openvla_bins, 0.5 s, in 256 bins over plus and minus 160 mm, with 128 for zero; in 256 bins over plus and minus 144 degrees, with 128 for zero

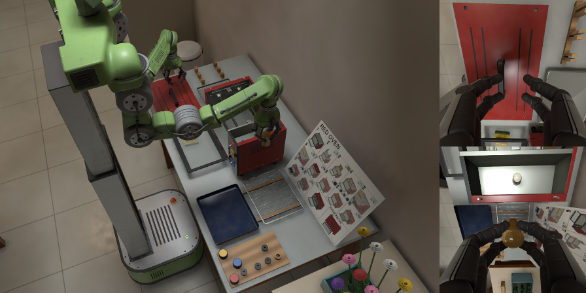R 180 -43 1500, 4 64 77, 92 -32 21, 10, tips 19 -12 146, 18 14 146, -18 14 146, -18 -13 146. L -233 -352 2023, 5 64 77, 93 -31 21, 34, tips 19 25 147, 18 -25 147, -18 -25 146, -18 25 147. Base. Camera 1442, -5 -64 -77

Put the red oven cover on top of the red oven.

109 85 192 128 128 128 0 128 128 128 128 128 128 128 128 128 128 128 128 116 168 140 128 128 128 68 128 128 128 128 128 128 128 128 128 128 128 128 128 128 128
